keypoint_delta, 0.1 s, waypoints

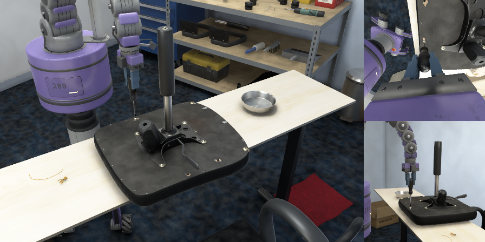R -188 606 1131, -1 100 -3, 64 -1 -77, 29. Base. Camera 826, -1 57 82, 100 1 0

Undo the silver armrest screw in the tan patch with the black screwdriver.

R503502496534500486462500522 B500501500
